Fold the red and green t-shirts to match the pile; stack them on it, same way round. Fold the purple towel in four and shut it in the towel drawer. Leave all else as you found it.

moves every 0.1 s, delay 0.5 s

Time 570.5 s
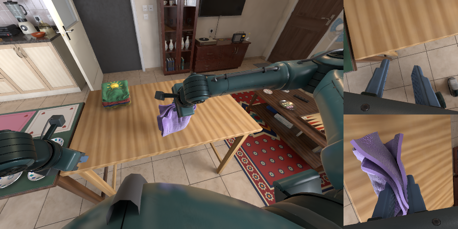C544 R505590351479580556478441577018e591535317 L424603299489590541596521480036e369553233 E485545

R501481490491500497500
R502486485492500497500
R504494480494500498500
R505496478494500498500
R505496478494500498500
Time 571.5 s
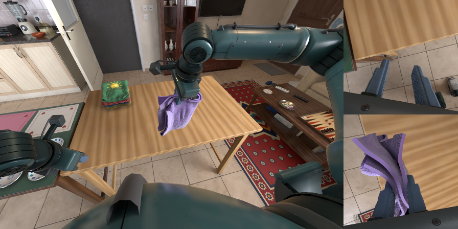C544 R507575338487594530474467591018e590525316 L424603299489590541596521480036e369553233 E485545

hold
hold
hold
hold
hold
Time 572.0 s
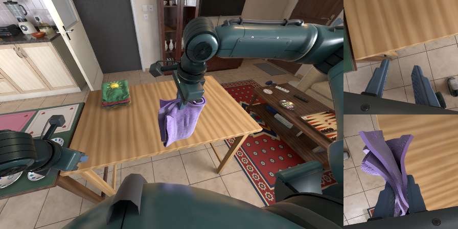C544 R508574332488596525474473593018e590524316 L424603299489590541596521480036e369553233 E485545

hold
hold
hold
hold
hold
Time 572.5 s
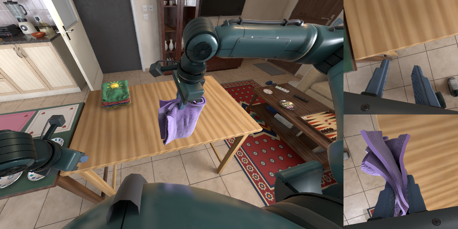C544 R508574332488596525474473593018e590524316 L424603299489590541596521480036e369553233 E485545

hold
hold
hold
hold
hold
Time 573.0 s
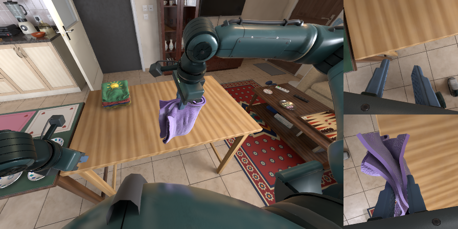C544 R508574332488596525474473593018e590524316 L424603299489590541596521480036e369553233 E485545

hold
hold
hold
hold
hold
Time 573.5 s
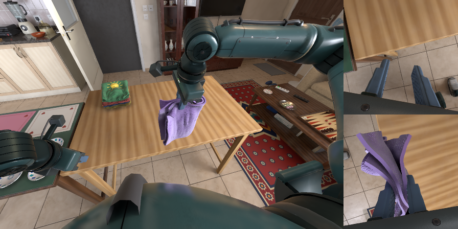C544 R508574332488596525474473593018e590524316 L424603299489590541596521480036e369553233 E485545

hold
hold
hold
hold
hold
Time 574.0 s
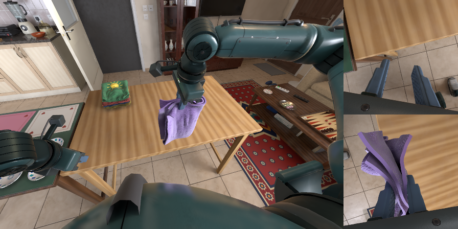C544 R508574332488596525474473593018e590524316 L424603299489590541596521480036e369553233 E485545

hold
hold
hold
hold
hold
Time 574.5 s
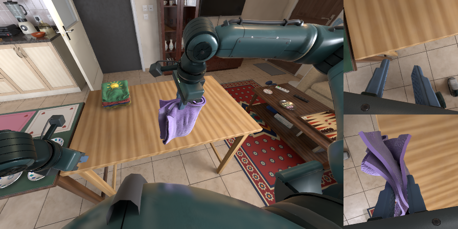C544 R508574332488596525474473593018e590524316 L424603299489590541596521480036e369553233 E485545

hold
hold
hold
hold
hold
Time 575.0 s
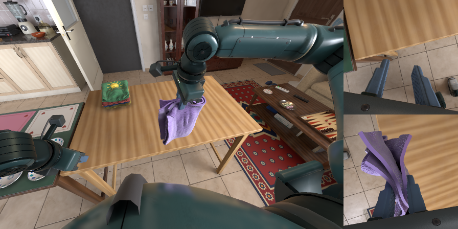C544 R508574332488596525474473593018e590524316 L424603299489590541596521480036e369553233 E485545

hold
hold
B500500503
B501500507
B502500512
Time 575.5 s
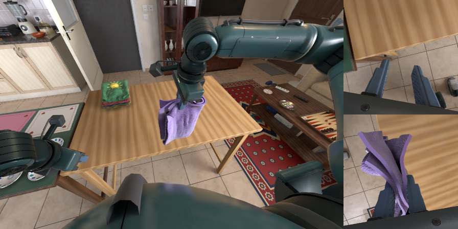C544 R508574332488596525474473593018e590524316 L424603299489590541596521480036e369553233 E485545

B502500517
B502500521
B503500525
B504499530
B504499534
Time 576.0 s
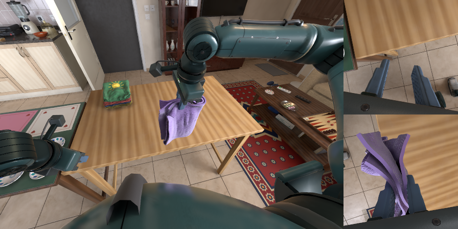C544 R508574332488596525474473593018e590524316 L424603299489590541596521480036e369553233 E485545

B505499538
B506499542
B506499547
B506499551
B507500554
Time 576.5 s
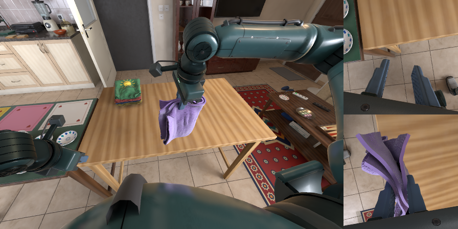C544 R508574332488596525474473593018e591524314 L424603299489590541596521480036e369553234 E485545

B507499557
B508499561
B508499564
B508499567
B508499570
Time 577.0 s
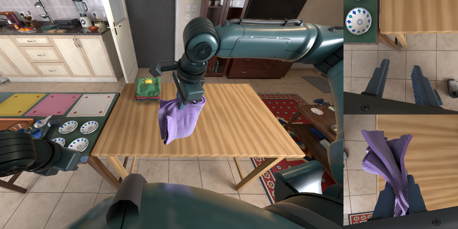C544 R508574332488596525474473593018e590524316 L424603299489590541596521480036e369553233 E485545

B509499573
R500500500500500500493 B510499576
R500500500500500500493 B510499578
R500500500500500500494 B510499581
R500499499500499500494 B510499582
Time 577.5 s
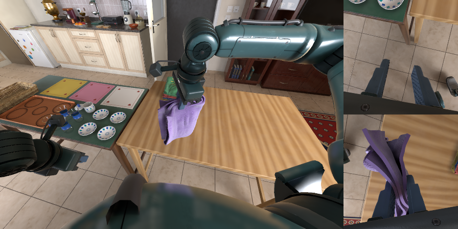C544 R508574332488596525474473593013e592524313 L424603299489590541596521480036e369553236 E485545

R500499499500499500494 B511499584
B511499586
B511499586
B511499587
B511499588
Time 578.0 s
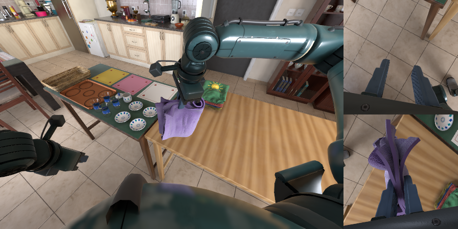C544 R508574332488596525474473593011e590524316 L424603299489590541596521480036e369553233 E485545

B511499589
B511499590
B512499591
B512499591
B511499589
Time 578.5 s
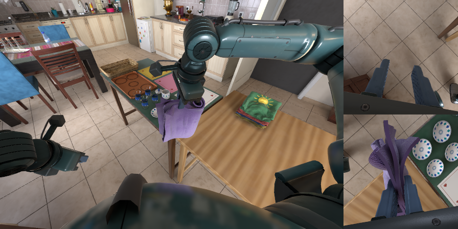C544 R508574332488596525474473593011e590524316 L424603299489590541596521480036e369553233 E485545

R500500500 B511499588
B511499588
B511499588
B511499586
B511499586
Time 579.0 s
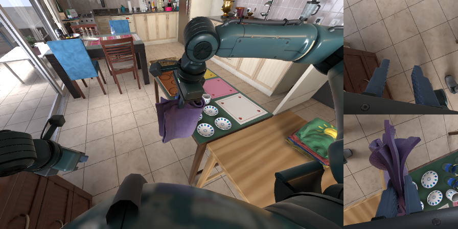C544 R508574332488596525474473593011e590524315 L424603299489590541596521480036e369553232 E485545

B510499583
B510499582
B510499580
B510499576
B509499575
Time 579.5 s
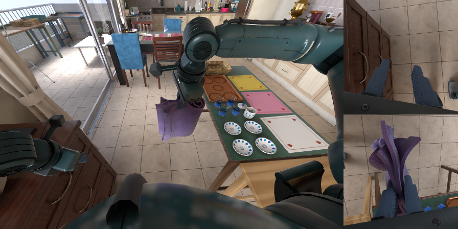C544 R508574332488596525474473593011e593524312 L424603299489590541596521480036e369553236 E485545

B509499572
B509499570
B508499566
B507499563
B507499560
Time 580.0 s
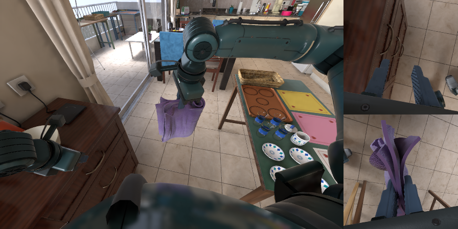C544 R508574332488596525474473593011e590524315 L424603299489590541596521480036e369553233 E485545

B507499556
B507499553
B506499549
B506499544
B505499541
